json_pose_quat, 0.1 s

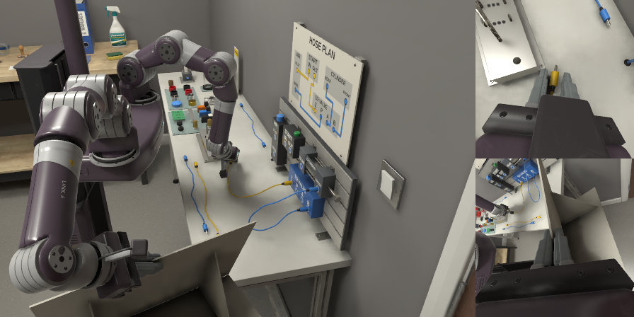R 224 -588 309, 49 61 -62, 36 -79 -49, 7. L 371 263 22, 21 70 -68, 96 -28 1, 27. Base. Camera 367 -1121 847, 2 86 -51, 100 -2 0
{"right": {"position": [0.224, -0.588, 0.309], "rotation": [0.308, -0.895, -0.098, -0.306], "gripper": 0.007}, "left": {"position": [0.371, 0.263, 0.022], "rotation": [0.235, -0.734, -0.551, -0.321], "gripper": 0.027}, "base": [0.000, 0.000, 0.000]}

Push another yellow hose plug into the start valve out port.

{"right": {"position": [0.224, -0.588, 0.310], "rotation": [0.310, -0.895, -0.097, -0.306], "gripper": 0.000}, "left": {"position": [0.371, 0.263, 0.019], "rotation": [0.234, -0.734, -0.551, -0.321]}}
